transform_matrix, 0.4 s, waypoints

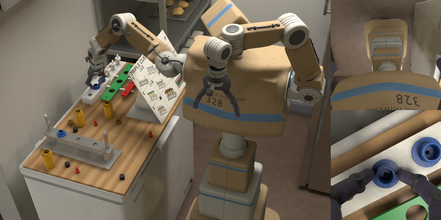R -165 -778 69, -15 -26 -95, -86 51 0, 30, tips 0 -23 146, 0 23 147. L 283 -10 434, 0 0 -100, 0 -100 0, 126, tips 0 75 146, 0 -74 147. Base. Camera 1434 300 1390, -72 -31 -63, -36 93 -5
right matrix: -0.483 -0.862 -0.150 -0.165 -0.823 0.506 -0.257 -0.778 0.298 -0.001 -0.955 0.069; gripper: 0.030; thumb: 0.000 -0.023 0.146; index: 0.000 0.023 0.147
left matrix: 1.000 0.000 -0.002 0.283 0.000 -1.000 0.003 -0.010 -0.002 -0.003 -1.000 0.434; gripper: 0.126; thumb: 0.000 0.075 0.146; index: 0.000 -0.074 0.147
base: 0.000 0.000 0.000

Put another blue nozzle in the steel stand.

right matrix: -0.484 -0.862 -0.149 -0.165 -0.823 0.506 -0.258 -0.778 0.298 -0.002 -0.955 0.069; gripper: 0.010; thumb: 0.000 -0.015 0.145; index: 0.000 0.014 0.144
left matrix: 1.000 0.000 -0.002 0.284 0.000 -1.000 0.002 -0.009 -0.002 -0.002 -1.000 0.434
base: 0.000 0.000 0.001
